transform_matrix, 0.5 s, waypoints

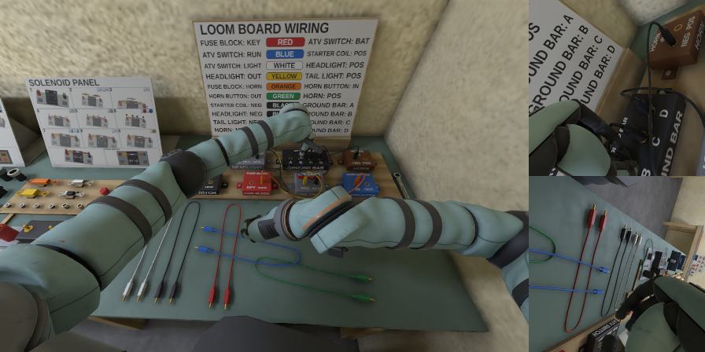R 347 90 146, 71 26 -65, -54 80 -27, 12, tips 14 22 90, 14 57 91, 6 36 63. L 658 28 70, 2 5 -100, -95 31 0, 8, tips 13 -25 104, 13 -54 105, 6 -37 62. Base. Head 14 43. Camera 120 20 545, 64 18 -74, 24 -97 -2
right matrix: -0.453 -0.540 0.709 0.347 -0.543 0.798 0.261 0.090 -0.707 -0.267 -0.655 0.146; gripper: 0.012; thumb: 0.014 0.022 0.090; index: 0.014 0.057 0.091; middle: 0.006 0.036 0.063
left matrix: -0.305 -0.952 0.019 0.658 -0.951 0.305 0.047 0.028 -0.051 -0.004 -0.999 0.070; gripper: 0.008; thumb: 0.013 -0.025 0.104; index: 0.013 -0.054 0.105; middle: 0.006 -0.037 0.062
base: 0.000 0.000 0.000
head: 0.243 0.751

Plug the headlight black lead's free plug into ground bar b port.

right matrix: -0.453 -0.540 0.710 0.347 -0.543 0.798 0.261 0.090 -0.707 -0.267 -0.655 0.146; middle: 0.005 0.037 0.063
left matrix: -0.306 -0.952 0.019 0.641 -0.951 0.306 0.047 0.024 -0.051 -0.003 -0.999 0.068; gripper: 0.007; index: 0.013 -0.053 0.105; middle: 0.004 -0.036 0.063
